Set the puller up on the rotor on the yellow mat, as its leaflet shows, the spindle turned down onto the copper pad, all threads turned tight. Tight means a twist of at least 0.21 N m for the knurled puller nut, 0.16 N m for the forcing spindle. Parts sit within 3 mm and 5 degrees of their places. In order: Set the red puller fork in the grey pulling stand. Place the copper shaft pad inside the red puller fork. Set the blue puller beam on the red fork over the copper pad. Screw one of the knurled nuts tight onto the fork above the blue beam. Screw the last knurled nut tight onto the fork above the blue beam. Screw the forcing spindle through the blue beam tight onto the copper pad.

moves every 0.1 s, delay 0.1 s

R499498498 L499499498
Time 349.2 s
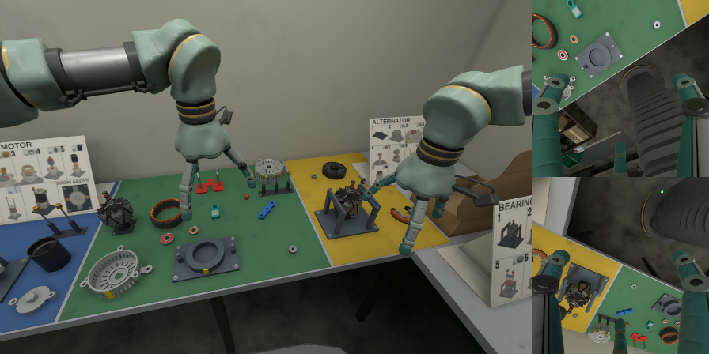C539 R571591330500600500401500486142t500418647i571541647m429541647e610499280 L471577339500600500599500514142t500582647i571459647m429459647e411522302

hold
hold
R499499499
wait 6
R499500498 L499501499
R499506498e498509503 L499507499e501509501
R499515498e498518503 L499515499e501518501
R499525499e499527503 L499525498e501527501
R500531499e499531505 L499531498e501532502
R499531499e499530505 L499531499e500531502
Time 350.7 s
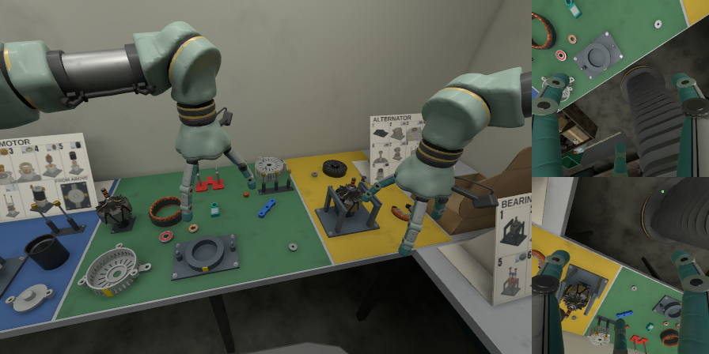C539 R571592330500600500401500486142t500418647i571541647m429541647e610501280 L472577339500600500599500514142t500582647i571459647m429459647e411524302

R499528498e498528504 L499528499e501529501
R499525498e498527503 L499526498e501528501
R499523498e498526502 L499524498e501527501
R499522498e499526502 L499523498e501526501
R499522499e498526503 L499522499e501526501
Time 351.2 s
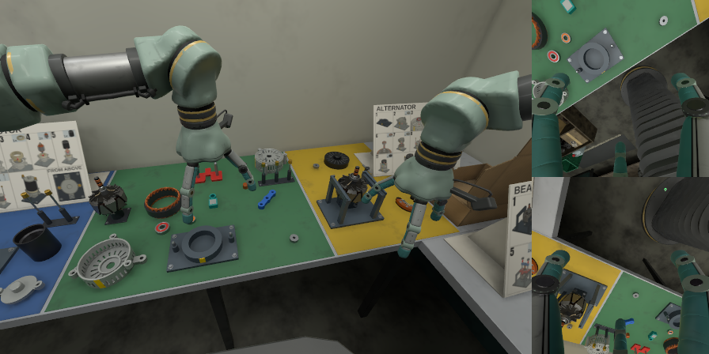C539 R571593329500600500401500486142t500418647i571541647m429541647e610501280 L471579339500600500599500514142t500582647i571459647m429459647e411524302

R499522499e498526503 L499523499e502525501
R499519499e498524501 L499520499e502524500
R499512499e498518500 L499513498e502517499
L499504498
hold
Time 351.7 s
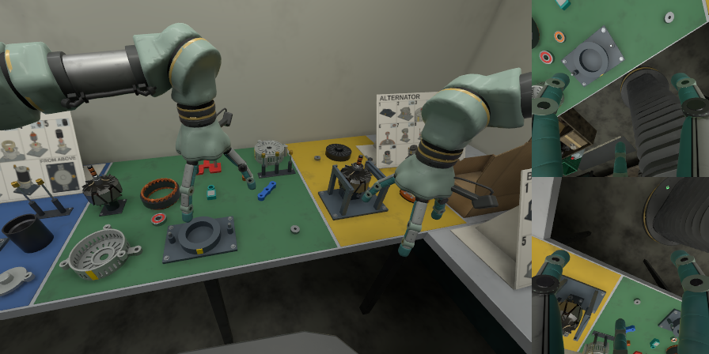C539 R571591330499600500401499486142t500418647i571541647m429541647e610500279 L471577339500600500599500514142t500582647i571459647m429459647e411522302

hold
hold
hold
hold
B501500497
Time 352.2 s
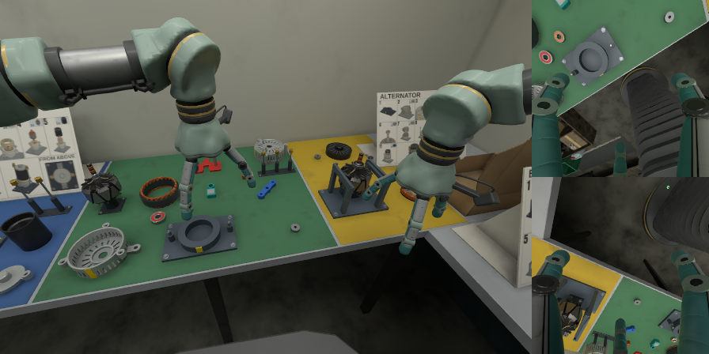C539 R571591330500600500401500486142t500418647i571541647m429541647e610499280 L471576339500600500599500514142t500582647i571459647m429459647e412521302

B505499489
B511497477
R500500500 B517496464
B523494453
B528493442
